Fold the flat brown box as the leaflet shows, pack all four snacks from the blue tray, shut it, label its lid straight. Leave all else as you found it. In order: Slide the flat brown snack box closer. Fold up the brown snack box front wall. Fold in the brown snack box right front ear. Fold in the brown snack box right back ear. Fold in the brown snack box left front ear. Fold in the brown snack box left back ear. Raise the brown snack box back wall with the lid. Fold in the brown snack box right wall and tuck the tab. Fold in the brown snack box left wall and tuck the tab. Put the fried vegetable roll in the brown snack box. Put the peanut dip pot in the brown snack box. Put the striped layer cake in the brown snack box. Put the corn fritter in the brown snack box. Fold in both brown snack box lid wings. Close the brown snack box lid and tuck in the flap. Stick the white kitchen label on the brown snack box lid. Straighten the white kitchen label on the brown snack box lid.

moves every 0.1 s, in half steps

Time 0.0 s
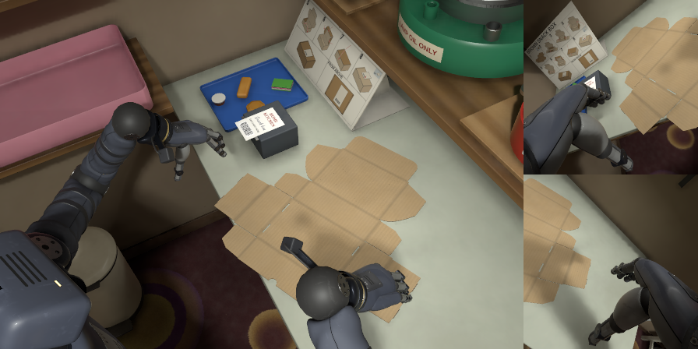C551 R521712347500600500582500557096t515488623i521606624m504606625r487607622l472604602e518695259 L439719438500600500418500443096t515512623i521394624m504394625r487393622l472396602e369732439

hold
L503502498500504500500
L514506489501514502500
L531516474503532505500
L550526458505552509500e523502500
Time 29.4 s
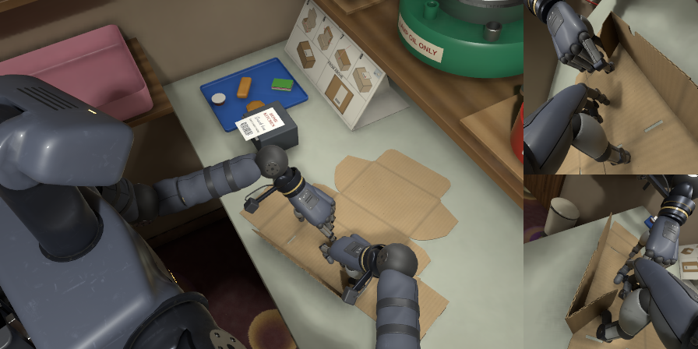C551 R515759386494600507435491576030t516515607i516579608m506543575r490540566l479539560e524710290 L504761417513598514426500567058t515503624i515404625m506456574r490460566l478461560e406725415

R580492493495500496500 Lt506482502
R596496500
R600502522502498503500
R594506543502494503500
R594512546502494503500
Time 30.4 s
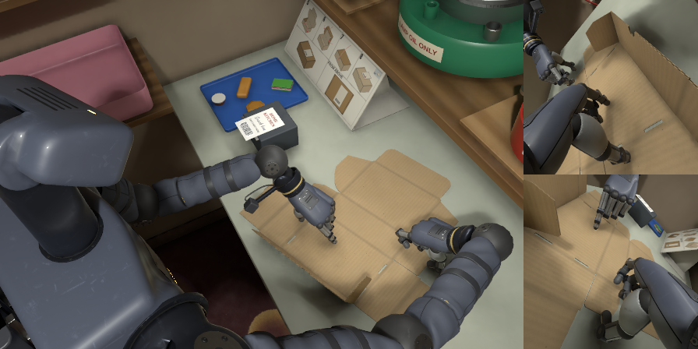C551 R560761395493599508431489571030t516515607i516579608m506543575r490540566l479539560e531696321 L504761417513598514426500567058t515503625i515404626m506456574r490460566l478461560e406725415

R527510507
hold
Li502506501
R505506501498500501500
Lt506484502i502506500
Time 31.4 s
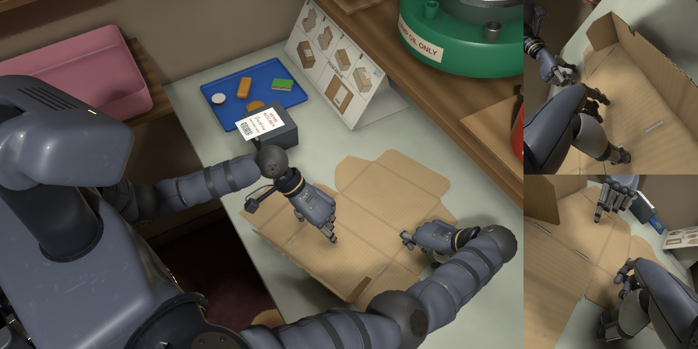C551 R561764395493599508430490571030t516515607i516579608m506543575r490540566l479539560e530692329 L504761417513598514426500567058t515504624i515404625m506456574r490460566l478461560e406725415

R500516507
R494512513
R490506518
R494506513
R498504508
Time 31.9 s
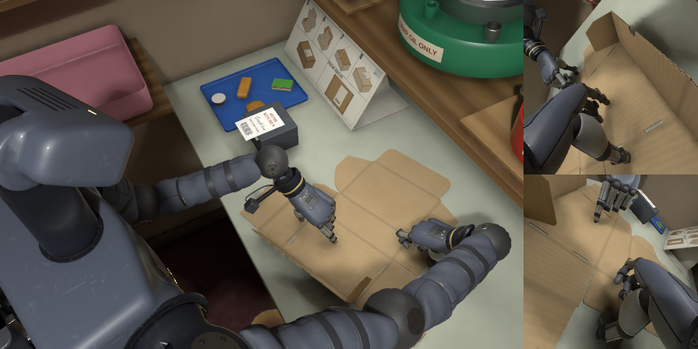C551 R559765397493599507430490571031t516514607i516579608m506543575r490540566l479539560e529692331 L504761417513598514426500567058t515504625i515404625m506456574r490460566l478461560e406725415

R498498508 Li502505502
R498492508
R498488508t500503499
R495484510t499503499 Li502504501
R492476514
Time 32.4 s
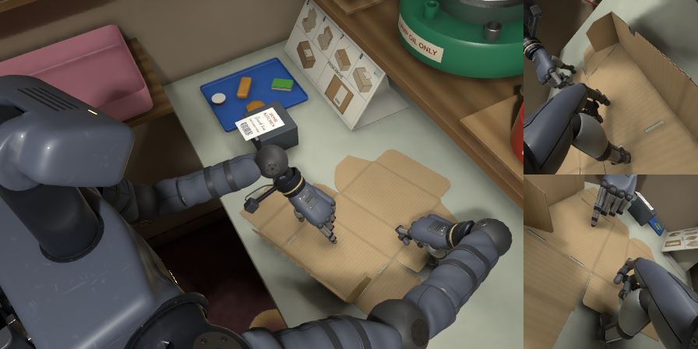C551 R559761397493600507431490571032t516513608i516579608m506543575r490540566l479539560e530694327 L504761417513598514426500567058t515504625i515405626m506456574r490460566l478461560e406725415

R489472516t500504498
R485472521
R486476520e506496487 Lt506484501i502503500
R498484508t499504498
R517498490
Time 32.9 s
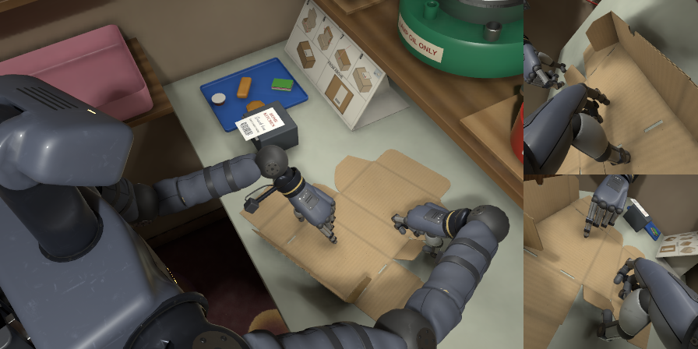C551 R557753399493599507430490571028t516518606i516579608m506543575r490540566l479539560e532694322 L504761417513598514426500567058t515503624i515404625m506456574r490460566l478461560e406725415

R531520479
R531542479t500498501
R518556491t501497501
R501552506
R485530521 Li502504502
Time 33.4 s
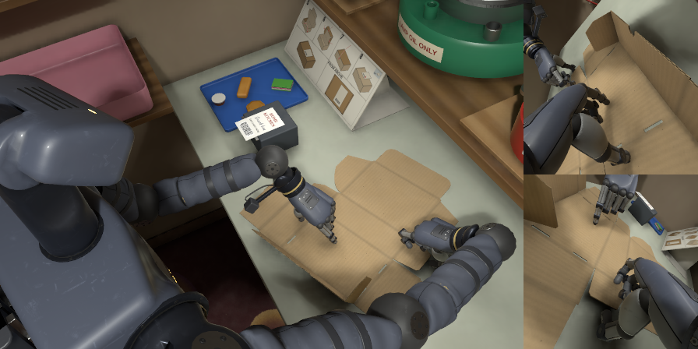C551 R560763396492599508430489571030t516516607i516579608m506543575r490540566l479539560e530692328 L504761417513598514426500567058t515503624i515403625m506456574r490460566l478461560e406725415

R480506529t500499500
R480492529
R484484524
R486474523
R484470524
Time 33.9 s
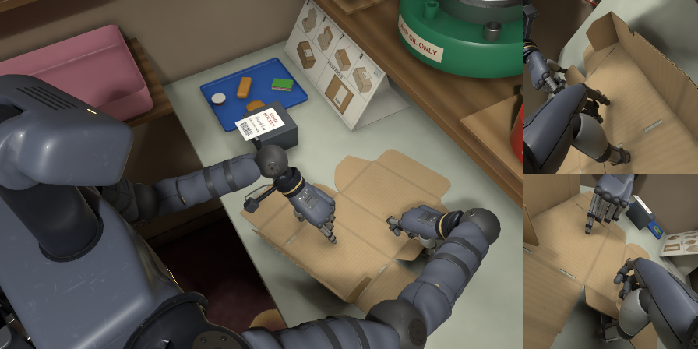C551 R554759402493599508430490571030t516515607i516579608m506543575r490540566l479539560e529695327 L504761417513598514426500567058t515503624i515404626m506456574r490460566l478461560e406725415

R479474527 Lt507485502
R475482532 Li503504500
R472490535
R469500538
R468510536
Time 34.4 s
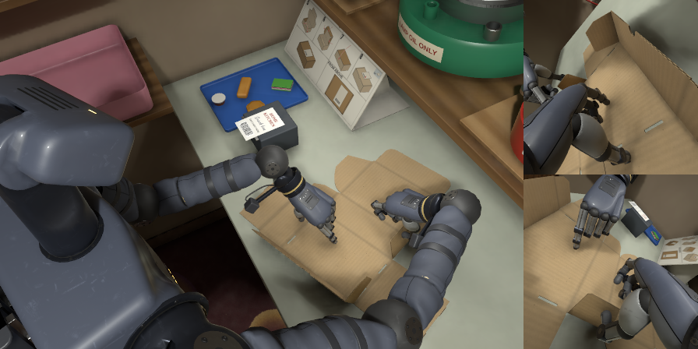C551 R545754411493599507430490571030t516515607i516579608m506543575r490540566l479539560e528696328 L504761417513598514426500567058t515504624i515404625m506456574r490460566l478461560e406725415

R470520535
R476528531
R481532526 Li502504501
R488534519t499500500 Lt506485502
R492530514
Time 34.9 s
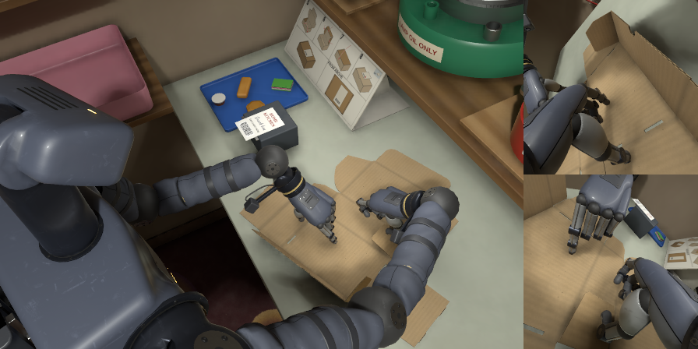C551 R539760417493599507430490571030t516515607i516579608m506543575r490540566l479539560e523697334 L504761417513598514426500567058t515503624i515404625m506456574r490460566l478461560e406725415

hold
hold
hold
Rt501500500
R509498499t500495507i499506510 Li502503502
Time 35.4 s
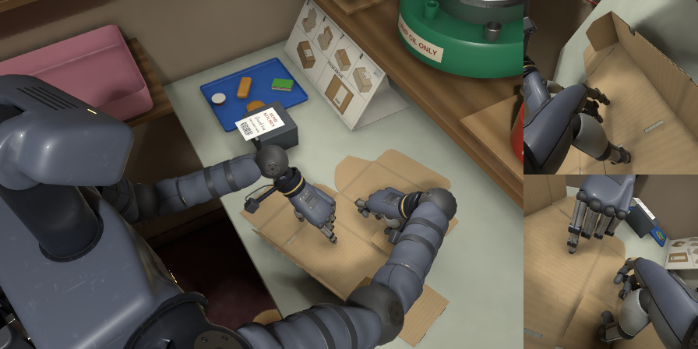C551 R538761417493599508430490571031t516515607i516579608m506543575r490540566l479539560e523697335 L504761417513598514426500567058t515503625i515404625m506456574r490460566l478461560e406725415

R520478490t500491514i499510516e520492476
R531466479t500490514e528492465
R540470469t499493509e526492466 Lt506486501
R538472463i500501501 Lt506487501
R526458454500500500500 Li502503500
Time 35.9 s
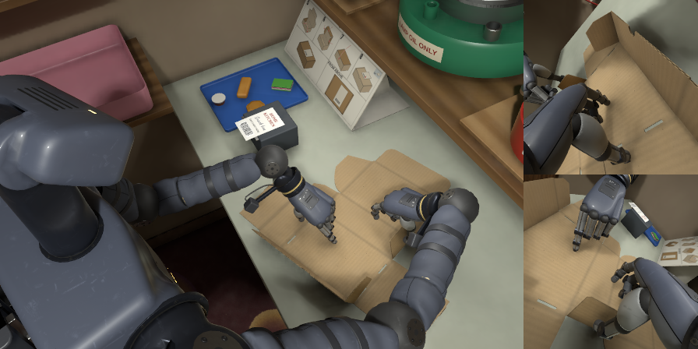C551 R546752409493599508430490571047t515504624i515589624m506543575r490540566l479539560e529696326 L504761417513598514426500567058t515503624i515404626m506456574r490460566l478461560e406725415

R502460445501500495500
R467490438502500487500
R442522439502502485500
R438540451504500484500
R445546468503500486500
